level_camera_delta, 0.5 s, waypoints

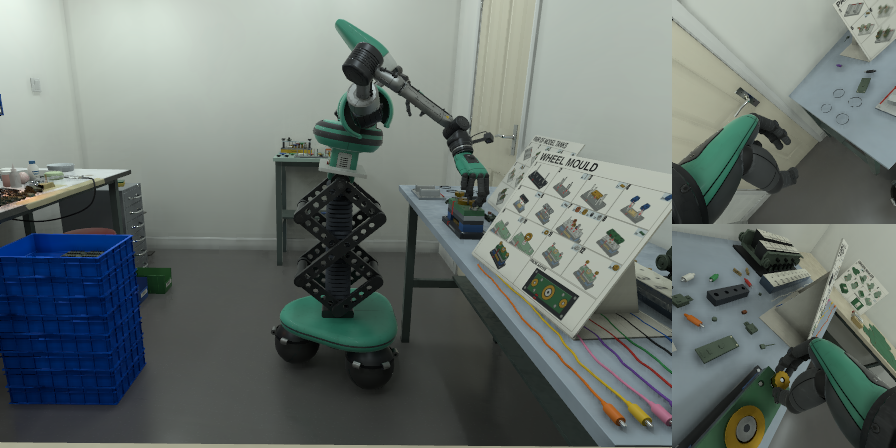R 397 260 1232, 1 100 1, 27 1 -96, 19, tips 14 29 124, 24 63 125, 6 63 124, -10 43 56, -22 42 51. L 383 39 2194, 2 100 0, -97 2 25, 36, tips 15 -21 124, 24 -72 125, 6 -73 126, -10 -40 66, -21 -39 60. Base. Camera 1164, 0 26 97, 100 -2 0

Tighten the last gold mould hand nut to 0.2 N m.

R500499500500559501485t504516496i499492498m500493497r500500500l501499501 L501500500500500500499t500500500i500500500m500501500r500500499l500500500 B500500500
